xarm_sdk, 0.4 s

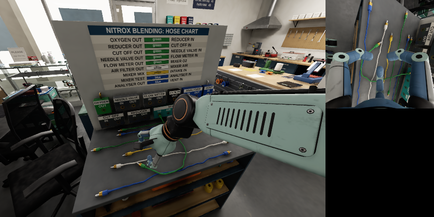R 356 145 199, 37 38 -85, 92 -29 27, 35, tips 0 -26 133, 22 13 133, -22 13 133. Base. Head -17 32. Camera 64 185 562, 81 -25 -52, -30 -95 0
arm.set_servo_cartesian([356.0, 144.9, 199.3, 162.0, -27.0, 80.8])
arm.set_gripper_position(211)
arm.move_thumb(0.0, -25.6, 132.8)
arm.move_index(22.2, 12.8, 132.6)
arm.move_middle(-22.1, 13.3, 132.6)
base.move(0.0, 0.0, 0.0)
head.move(-17.3, 31.6)

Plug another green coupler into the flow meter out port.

arm.set_servo_cartesian([359.7, 144.1, 197.8, 162.3, -27.0, 81.2])
arm.set_gripper_position(214)
arm.move_index(22.2, 12.7, 132.6)
arm.move_middle(-22.0, 13.3, 132.7)
base.move(36.1, -10.9, -0.7)
head.move(-17.3, 31.7)
